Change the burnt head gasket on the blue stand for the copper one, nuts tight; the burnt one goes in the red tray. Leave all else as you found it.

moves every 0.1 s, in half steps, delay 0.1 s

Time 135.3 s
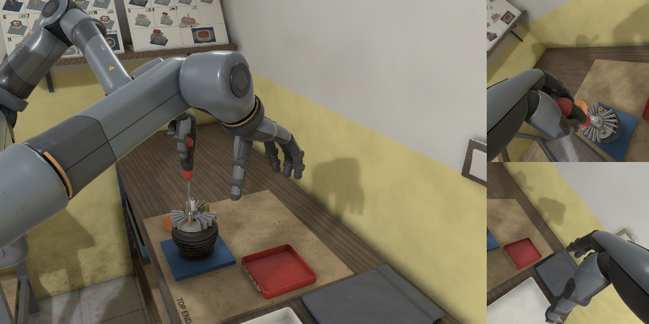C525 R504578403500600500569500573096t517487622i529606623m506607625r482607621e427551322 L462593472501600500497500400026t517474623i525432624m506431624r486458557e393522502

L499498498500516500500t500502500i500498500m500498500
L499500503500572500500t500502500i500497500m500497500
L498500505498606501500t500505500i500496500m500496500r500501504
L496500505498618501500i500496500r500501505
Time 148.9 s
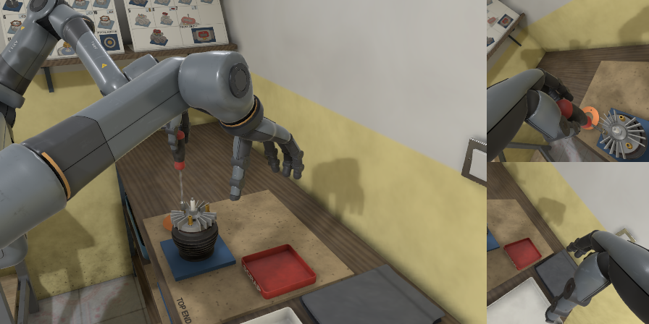C525 R504577403500600500568500573096t517487622i529606623m506607625r482607621e427551322 L455594487500600500471500404039t516480624i526423625m506428624r487459560e379521517

L500500500498602501500t500499500m500501500r500500504
L497500499497602499500m500500501
L497500499497602499500t500493500i499506500m500505500e428544556
L499500503497600499500t500489500i499511500m500510500r500500501
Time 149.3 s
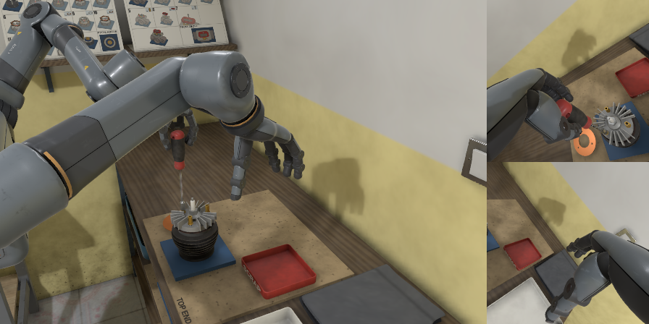C525 R504578403500600500568500573096t517487622i529606623m506607625r482607621e427551322 L455594487499600501412500452041t517482623i526425624m506424625r487460566e364529533

L501500502499574498500t500498500i500501500m500502500
Lt500494499i500501500m500503499r500500499
L503500501498480501500t501489497i500502499m500505498r500500497
L502500499498434501500t501486496i500506498m500507497e531472477
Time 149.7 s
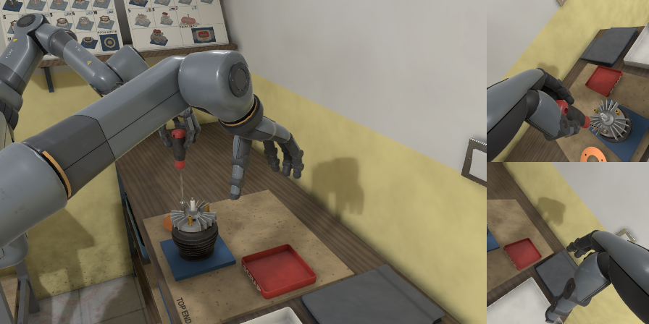C525 R504577403500600500568500573096t517487622i529606623m506607625r482607621e427551322 L455594488501600501400501502030t517476624i526430624m506428625r487460566e355535539

L501500497500408500500t501488497i500505499m500508498r500500497
L499498498502398499500t501487497i500505499m500510497r500500497
L500498500500396500500r500500497e572456435
L503498501500396500500r500500497
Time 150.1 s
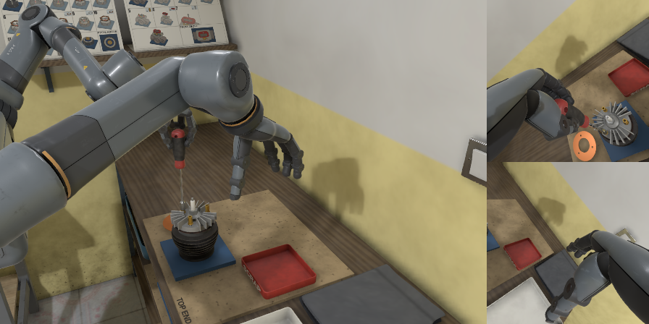C525 R504577403500600500568500573096t517487622i529606623m506607625r482607621e427551322 L455594488500600500416500445025t517473623i525433624m506429624r487459562e365528533

L502498499503396501500r500500497
L499498498503396501500e572480426
L499498498502396499500r500499498
L497498499500398500500e554484417
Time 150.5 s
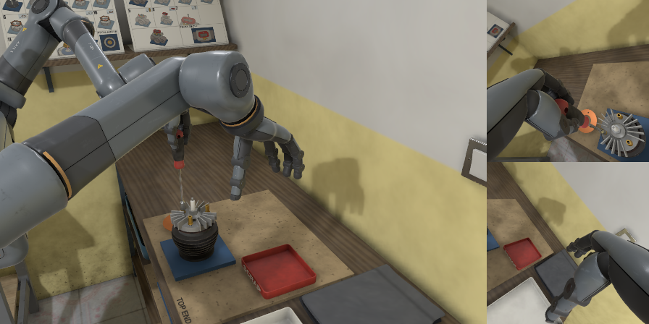C525 R504578403500600500569500573096t517487622i529606623m506607625r482607621e427551322 L455594488500600500478500402025t517473623i525433624m506429624r487459559e380522517

L497498499501424502500e532478424
L499498498501464502500m500509498r500499499
L500498500500492500500
hold
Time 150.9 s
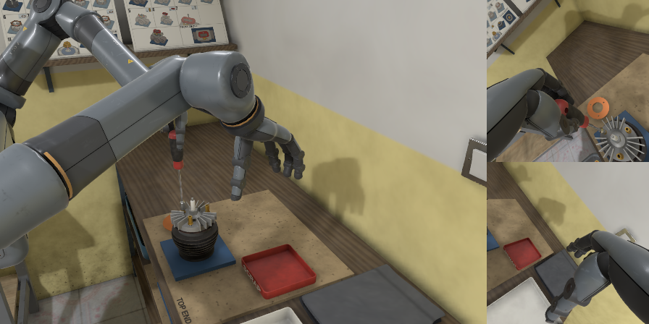C525 R504578403500600500568500573096t517487622i529606623m506607625r482607621e427551322 L455594487500600500532500405025t517473623i525433624m506429624r487458557e388519504

hold
hold
Lt501490498i500503499m500506498
L499498498500510500500t500497500i500501500m500502500
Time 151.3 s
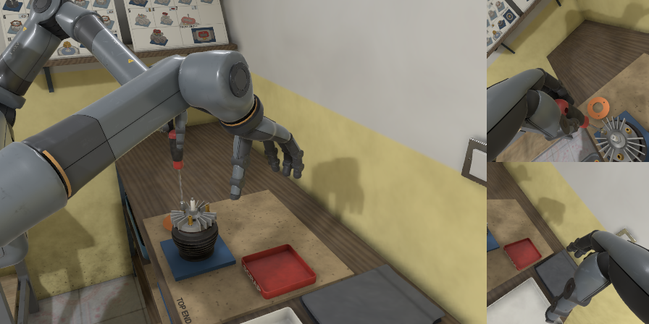C525 R504577403500600500568500573096t517487622i529606623m506607625r482607621e427551322 L455594488500600500531500405025t517473623i525433624m506429625r486458557e388519504

L498498501500550500500t500501500i500499500m500499500
L499500503500592500500t500501500i500498500m500499500e445490549
L497500504500614500500t500501500i500498500m500498500
L496500502498618501500t500502500i500497500m500497500e421512582
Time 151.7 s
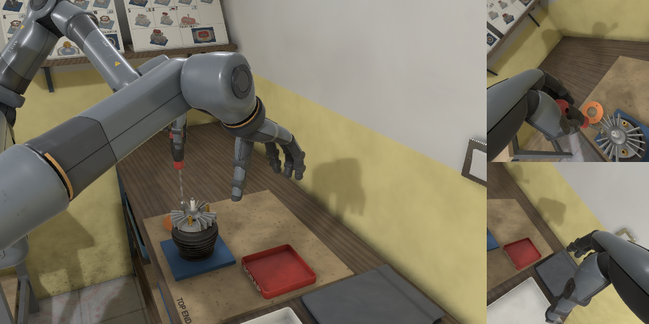C525 R504578403500600500569500573096t517487622i529606623m506607625r482607621e427551322 L455594487500600500496500400029t517475624i525432624m506428625r486458557e382518510

L498500501497620499500t500505500i500496501m500496500r500501502
L500502500497620499500t500505500i500495501m500498500r500501505e412540587
L500502500498620501500t500504500r500501505
L498500501500618500500r500501506
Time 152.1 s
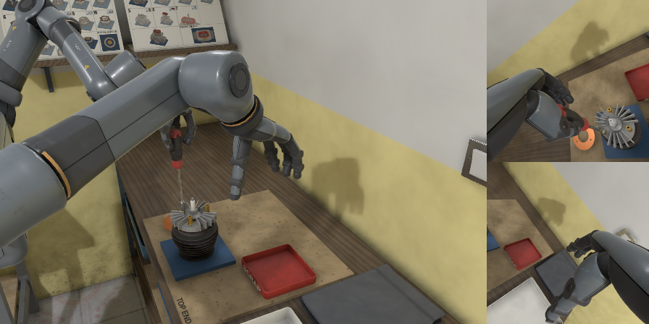C525 R504577403500600500568500573096t517487622i529606623m506607625r482607621e427551322 L455594487500600500420500440037t517479624i526428625m506424625r487459559e365523528

L498500501499606498500i500499500r500501505e446544544
L500500500497594499500i500499500
L503500501498588501500r500500502
L503500501498586501500e510548528
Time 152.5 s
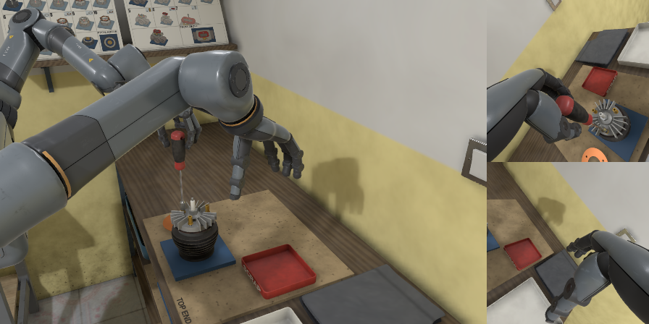C525 R504577403500600500568500573096t517487622i529606623m506607625r482607621e427551322 L454594488500600501401500517039t517481624i526426625m506425625r487460566e354532538

L502500499498588501500e530570536
L501502502498594501500e552584534
L499502503498604501500e571580519
L498502501498614501500t500495500i499506500m500506500
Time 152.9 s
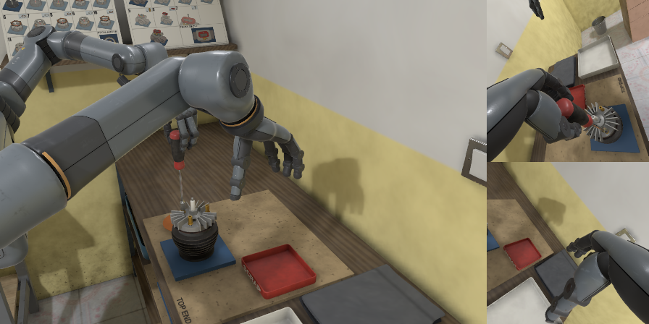C525 R504577403500600500568500573096t517487622i529606623m506607625r482607621e427551322 L455594488500600501432499574040t517481624i526425625m506425625r487460567e360545545

L501500497498620501500t500489500m500511500
L502498495499598503500i499506500m500506500e587526472
L501500497499550503500t500501500i500501500m500506500
L497500499501492502500t500498499i500505499m500501499
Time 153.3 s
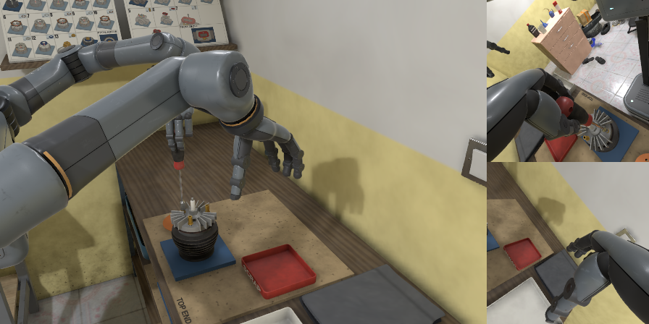C525 R504578403500600500568500573096t517487622i529606623m506607625r482607621e427551322 L455594488501600500506500600027t517475624i526429625m506433625r487460567e378556542

L495500503503432501500t501491498i499508498m500504498r500500497
L495500503502396499500t502484496i499509498m500505497e413466523
L496500502500388500500r500500497
L499498498500392500500t502485496i499511498m500505499r500500497e421448501
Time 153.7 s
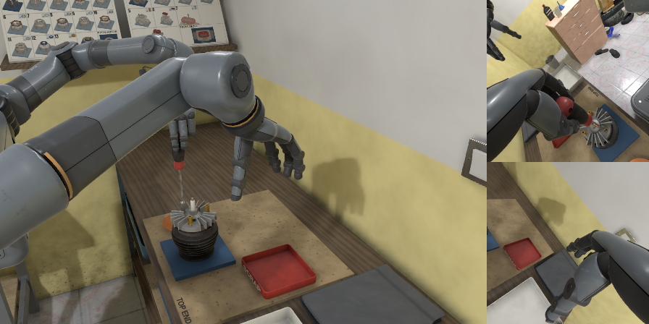C525 R504578403500600500568500573096t517487622i529606623m506607625r482607621e427551322 L455594488500600501469499595025t516475623i526430625m506436623r487460564e369552545

L503498496499400498500r500500497e435434484
L501500497501406497500r500500497
L499500498502410499500i499511497r500500497
L498500501500410500500e499472485
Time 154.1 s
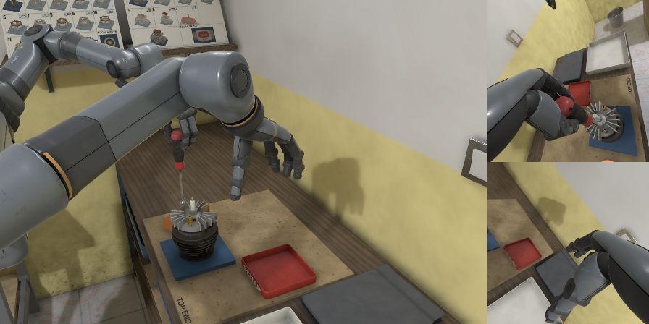C525 R504578403500600500568500573096t517487622i529606623m506607625r482607621e427551322 L455594488500600500412499548024t516474623i526431625m506437624r487460561e356541543

L501500502499406498500t503485496r500499498
L502500499502396499500
L501500497502386499500e565456457
L503498496502380499500r500499499
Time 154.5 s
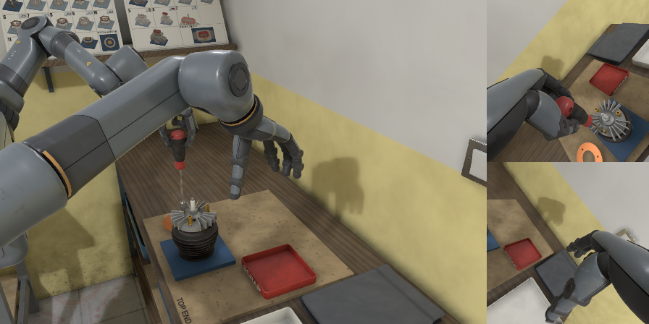C525 R504577403500600500568500573096t517487622i529606623m506607625r482607621e427551322 L455594488499600499402499479024t516474623i526431625m506437624r487459558e359536539

L502498499503380501500
L502498499503380501500e591462420
L500498500503380501500t502488497i499509498m500503499r500499499
L499498498503380501500t501495499i500503499m500501499r500500499e575480415
